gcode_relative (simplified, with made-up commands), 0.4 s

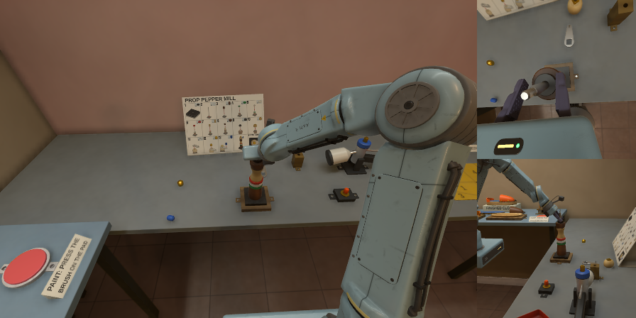R 605 68 245, 65 4 -76, 7 -100 1, 48. Camera 24 181 738, 75 -3 -66, -5 -100 0

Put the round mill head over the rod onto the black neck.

G91 G1 X-36.0 Y-9.9 Z-1.4 A0.0 B0.0 C0.0 S71.6
